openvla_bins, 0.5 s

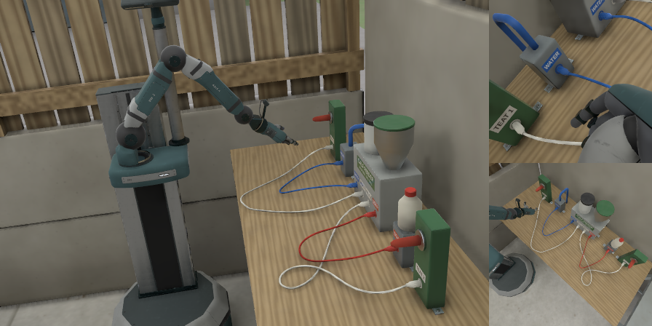R 189 -115 2129, 57 5 82, 57 70 -44, 57, tips 15 -2 125, 15 96 126, 6 44 75. Base. Camera 1780, -11 -90 -42

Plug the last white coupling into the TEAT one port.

92 128 116 75 110 82 191 128 125 127 128 132 127 128 128 128 128 128 128
